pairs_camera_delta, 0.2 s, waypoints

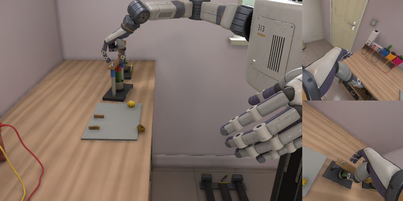R -155 -174 1203, 0 91 42, -98 -8 16, 40, tips 15 19 124, 23 74 125, 7 74 125, -10 40 66, -22 40 59. L 134 20 406, -66 38 65, 54 -36 76, 96, tips 15 12 123, 21 -106 124, 4 -106 125, -13 -107 122, -28 -104 102. Base. Camera 513, 0 -91 -42

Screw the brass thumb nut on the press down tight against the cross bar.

R: position x=-1 y=+17 z=-2 rotation rx=-0.1 ry=+0.0 rz=-0.1 thumb thumb_x=+0 thumb_y=+0 thumb_z=+0 index index_x=+0 index_y=+0 index_z=+0 middle middle_x=+0 middle_y=+0 middle_z=+0 ring ring_x=+0 ring_y=+0 ring_z=+0 little little_x=+0 little_y=+0 little_z=-1 | L: position x=+0 y=+0 z=+0 | base forward=+0 left=+0 turn_left=+0.0
